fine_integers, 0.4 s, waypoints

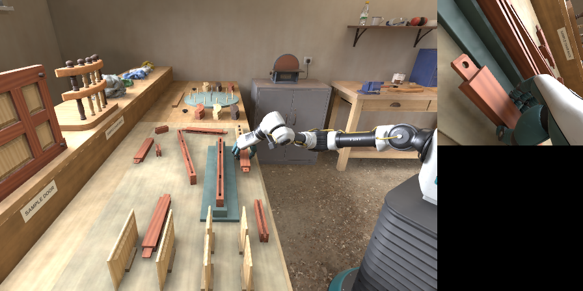R 462 -618 56, -21 -31 -93, 86 -51 -2, 35, tips 16 23 124, 21 73 125, 4 73 125, -12 72 122, -27 71 109. Base. Camera 1090 145 598, -48 -76 -44, -84 54 1
46213,-61780,5607,25376,14618,-5065,3488,1643,2330,12398,2076,7324,12548,400,7312,12527,-1244,7229,12179,-2743,7055,10914,0,0,0

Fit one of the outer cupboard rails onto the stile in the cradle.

46165,-61755,6501,25374,14618,-5091,1987,1609,4710,11709,2078,6008,12243,400,6608,12327,-1200,6841,12130,-2744,7067,10912,29,-4,1
